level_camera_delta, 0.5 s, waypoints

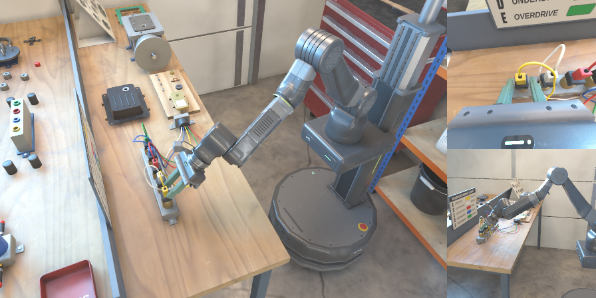R -152 829 632, -66 71 -26, -37 0 93, 32. Base. Camera 932, 1 72 70, 100 -1 0

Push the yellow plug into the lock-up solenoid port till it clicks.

R546442518 B500500500
